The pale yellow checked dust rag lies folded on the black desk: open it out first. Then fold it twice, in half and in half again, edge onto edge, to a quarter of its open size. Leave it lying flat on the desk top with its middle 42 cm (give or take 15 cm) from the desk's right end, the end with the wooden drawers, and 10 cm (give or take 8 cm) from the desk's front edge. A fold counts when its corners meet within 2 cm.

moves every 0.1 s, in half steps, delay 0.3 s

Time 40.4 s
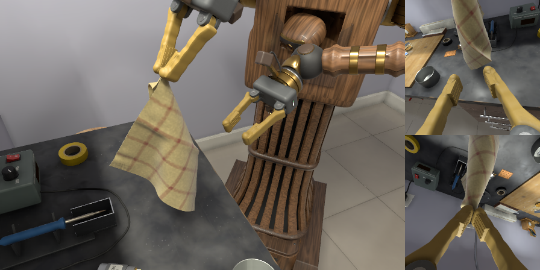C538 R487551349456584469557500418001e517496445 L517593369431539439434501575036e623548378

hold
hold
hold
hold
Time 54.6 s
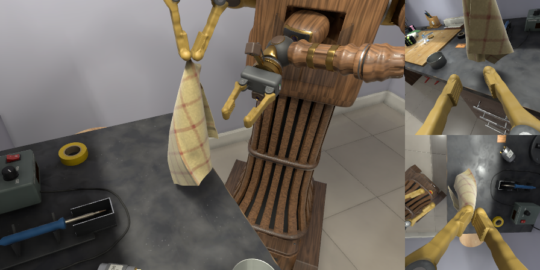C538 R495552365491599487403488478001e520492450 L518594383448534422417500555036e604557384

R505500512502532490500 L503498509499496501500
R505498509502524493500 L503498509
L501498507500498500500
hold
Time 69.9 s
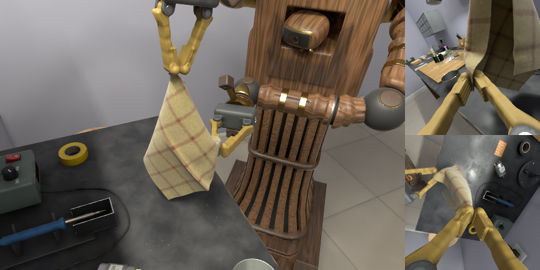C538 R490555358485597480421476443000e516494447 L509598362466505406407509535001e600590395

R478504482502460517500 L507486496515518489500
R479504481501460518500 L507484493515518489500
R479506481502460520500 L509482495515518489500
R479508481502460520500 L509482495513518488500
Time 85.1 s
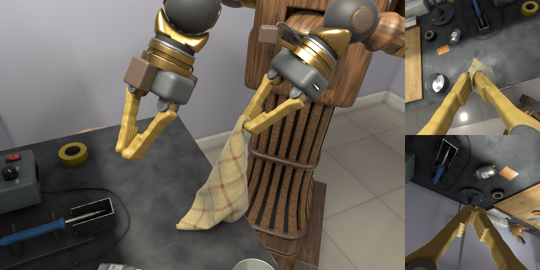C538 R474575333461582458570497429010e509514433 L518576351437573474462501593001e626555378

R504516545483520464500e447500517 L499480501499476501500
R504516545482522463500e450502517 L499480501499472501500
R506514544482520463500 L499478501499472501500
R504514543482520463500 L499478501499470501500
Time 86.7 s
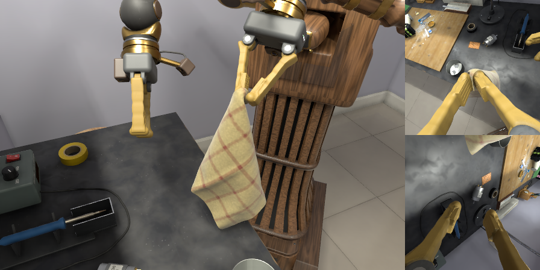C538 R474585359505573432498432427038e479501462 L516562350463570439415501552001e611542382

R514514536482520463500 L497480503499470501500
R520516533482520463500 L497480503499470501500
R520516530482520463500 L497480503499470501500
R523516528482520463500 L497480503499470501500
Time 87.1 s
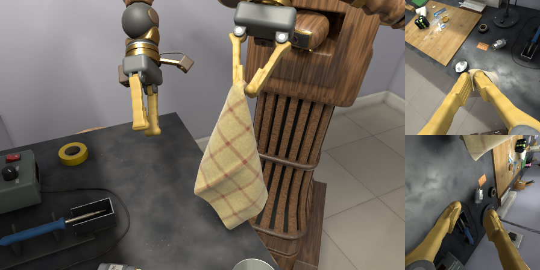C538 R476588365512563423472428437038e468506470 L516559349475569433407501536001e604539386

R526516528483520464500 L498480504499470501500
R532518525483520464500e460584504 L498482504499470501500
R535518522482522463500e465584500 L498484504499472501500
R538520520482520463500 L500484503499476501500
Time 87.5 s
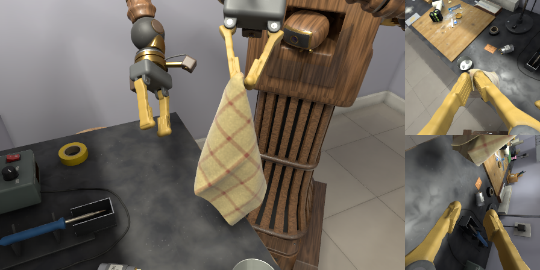C538 R479592369514551415449430450038e458517478 L515555349487569429402501518001e597535390

R539520518482520463500 L501486504499480499500
R540520517482520463500 L503488506500482500500
R542518518482520463500 L503492506499486501500
R543520517480520461500
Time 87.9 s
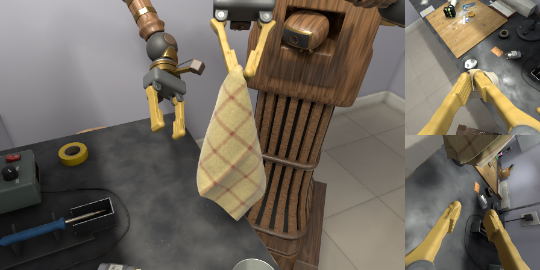C538 R485595373513538409428440465038e451530482 L514553349499568427400500502001e589533396

R545520516480520461500 L504498504500496500500
R545522516482520463500
R543522517482520463500
R543522517482520463500
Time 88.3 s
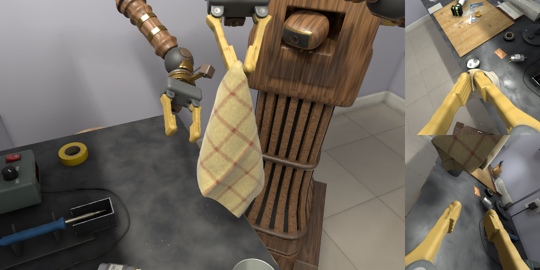C538 R492599375508525404413455481038e448544481 L514551349504568427400500494001e585532400

R543522517482522463500
R542522516482520463500
R542522516483520464500
R535518514485516470500
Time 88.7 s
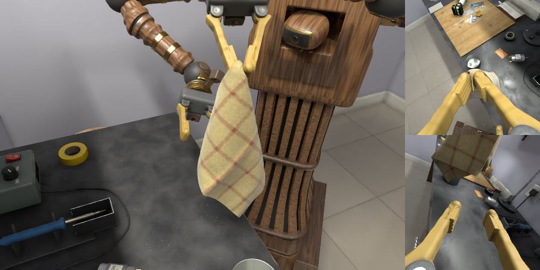C538 R500603378500514401403476496038e449555475 L514551349505568427400500493001e585531401

R527514511489512480500
R515508508493508487500
hold
R503500503499500499500
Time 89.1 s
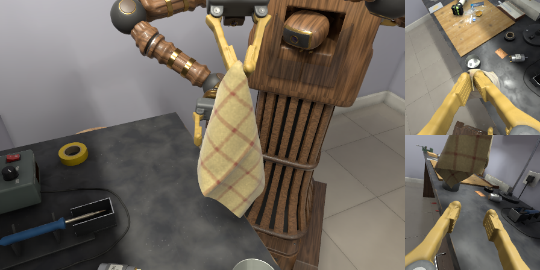C538 R507607380490504401401498510038e454568466 L514551349505568427400500494001e585531401

hold
hold
hold
R503498503
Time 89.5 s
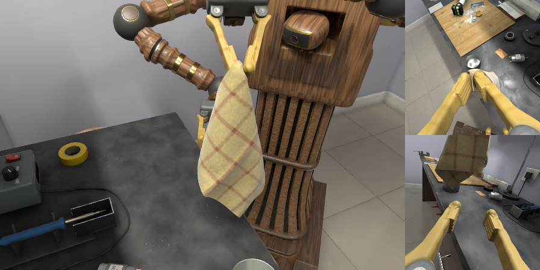C538 R507608380489503401401501511038e454570465 L514551349505568427400500494001e585531401

hold
R504498502 L504500504
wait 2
L503500506
hold
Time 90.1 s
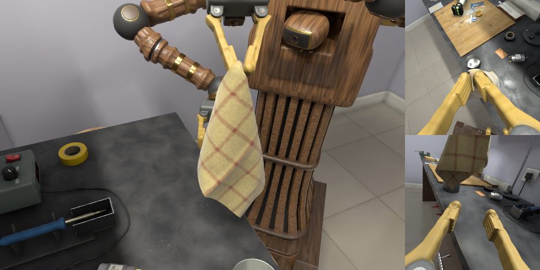C538 R508608380489503401401500511038e454570465 L514551349505568427400500493001e585531401

hold
hold
hold
hold
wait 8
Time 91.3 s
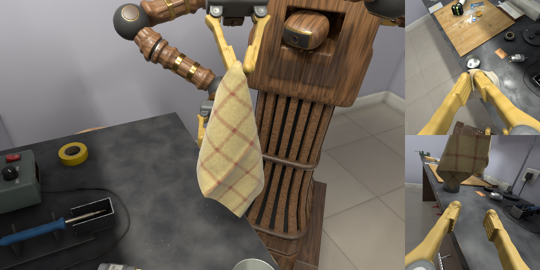C538 R508608380489503401401500511038e454570465 L514551349505568427400500494001e584531401

hold
hold
hold
hold
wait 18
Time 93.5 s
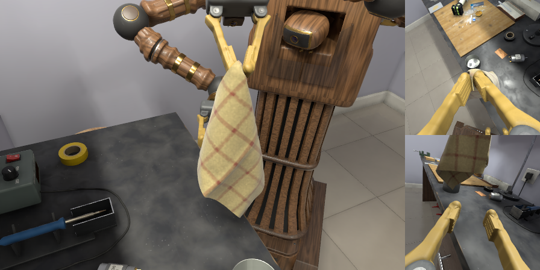C538 R508608380489503401401500511038e454570465 L514551349505568427400500493001e584531401

hold
hold
hold
hold
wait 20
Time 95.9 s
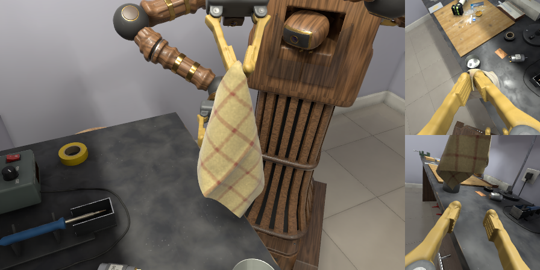C538 R508608380489503401401500511038e454570465 L514551349505568427400500493001e584531401

hold
hold
hold
hold
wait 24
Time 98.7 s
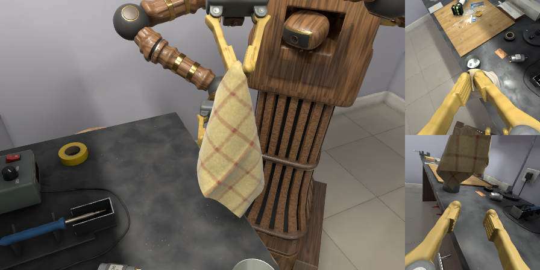C538 R508608380489503401401500511038e454570465 L514551349505568427400500493001e584531401

hold
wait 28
R500498500
R489490491499494501500
R475480479494488500500
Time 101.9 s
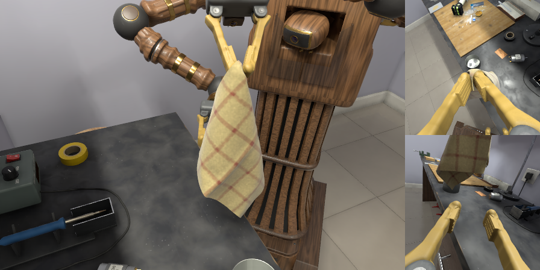C538 R508608380489503401401500511038e454570465 L514551349505568427400500493001e584531401

R460470463492478500500
R451464453489474500500
R449462449490472501500
R455464449490474501500
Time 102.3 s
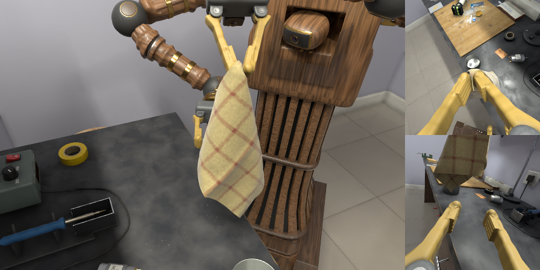C538 R505606377493501400400501507038e453568467 L514551349505568427400500494001e584531401

R465466448493476501500
R475470450494480500500
R483472453494484500500
R492476459494488500500
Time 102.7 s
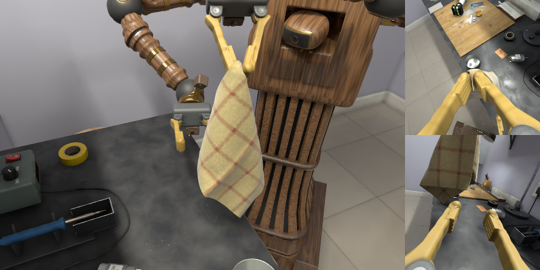C538 R496599367511494401401500489038e450562473 L514551349505568427400500494001e584532401

R497484473
R500490489
R503496500500498500500
hold
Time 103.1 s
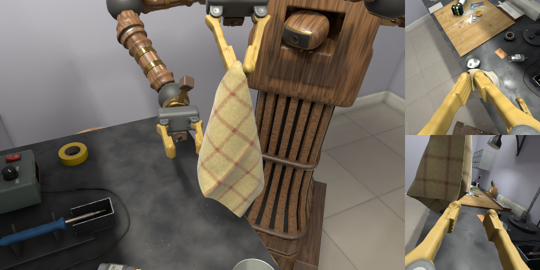C538 R493595359519492402402500481038e450560472 L514551349505568427400500493001e584531401

hold
hold
hold
hold
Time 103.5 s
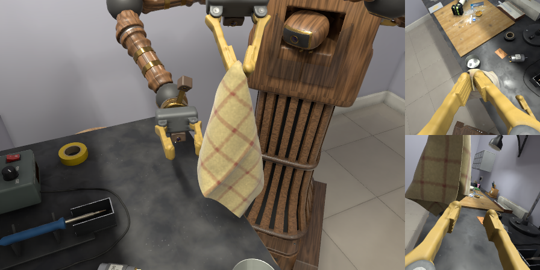C538 R493595358520491402402500480038e450560471 L514551349505568427400500493001e584531401

hold
hold
hold
hold
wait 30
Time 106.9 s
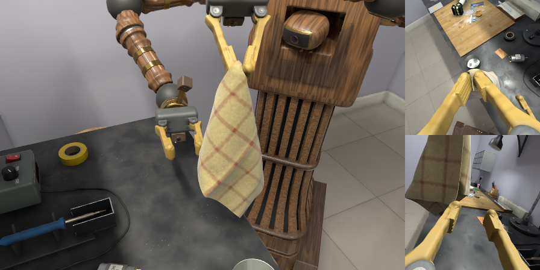C538 R493595358520491402402500480038e450560471 L514551349505568427400500493001e584531401

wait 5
Re508514485
Re504536499
Re504556507
Re505568514
Re508570514
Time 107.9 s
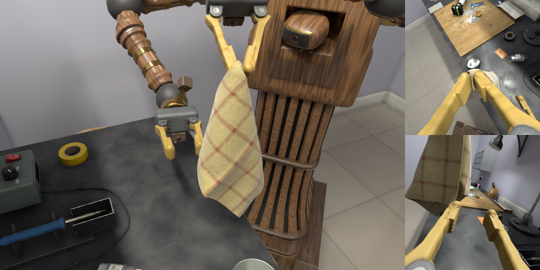C538 R493595358520491402402500480038e450560471 L514551349505568427400500494001e584531401

Re512570510
Re515570510
Re518568508
Re521568508
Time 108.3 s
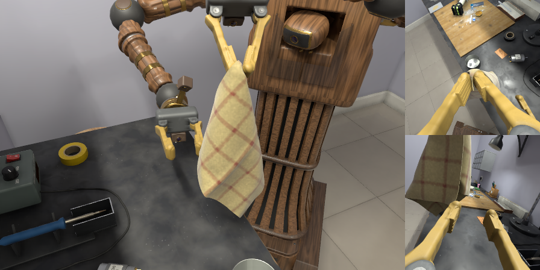C538 R493595358520492402402500480038e450570476 L514551349505568427400500494001e584532401

Re525570504
R503494503e528570504
Re531568501
Re533566500
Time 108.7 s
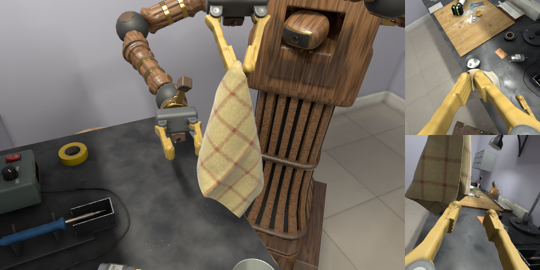C538 R493595358520492402402500480038e452583482 L514551349505568427400500494001e584531401

R503496503e534562496
Re534558496
Re534554493
Re531548490
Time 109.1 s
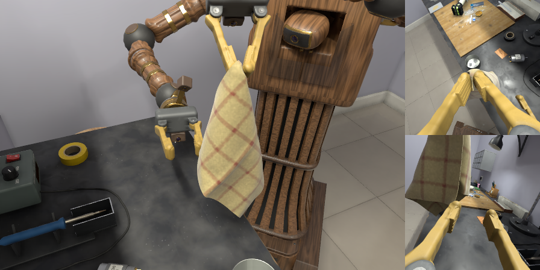C538 R493595358520492402402500480038e455590484 L514551349505568427400500493001e584531401

Re530542488
hold
Re527530485
hold
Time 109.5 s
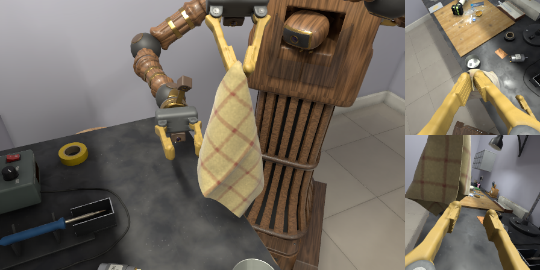C538 R493595358520492402402500480038e459598486 L514551349505568427400500493001e584532401

Re526528484
hold
Re520522484
R500498503499500501496
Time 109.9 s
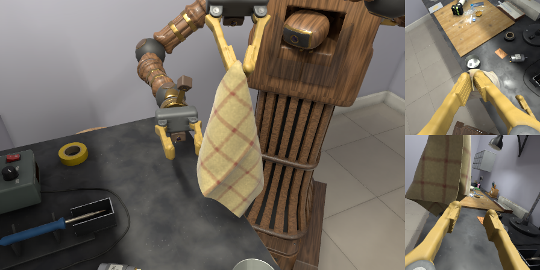C538 R493595358520492402402500480038e462602487 L514551349505568427400500494001e584531401

R503502497497496500500
R502510487497490500500
R504516475496482498500
R504522463496474498500
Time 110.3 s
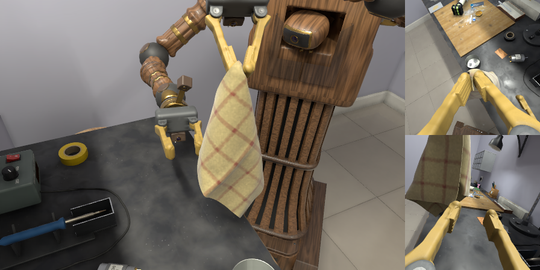C538 R493595358520491403402500479035e464606487 L514551349505568427400500493001e584531401

R510518458496472498500e503472424
R514510457496474498500e506470418
R518502458493480498500e514474418
R520496460493482498500e523480419
